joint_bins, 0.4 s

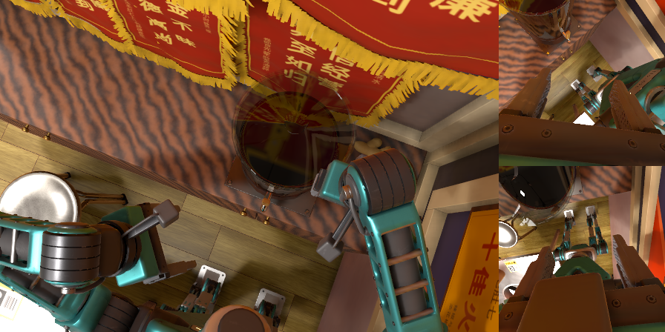R joints 154 5 -125 50 -27 115 -141, 402 -81 530, 0 0 -100, 0 -100 0, 78. L joints 154 47 -84 99 -36 101 24, 251 136 530, 23 -37 -90, -78 -63 6, 76. Torso joints 272. Camera 293 28 1267, 14 6 -99, 36 -93 -1

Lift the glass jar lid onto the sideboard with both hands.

128 128 128 128 128 128 128 127 98 132 127 132 101 97 97 190 128
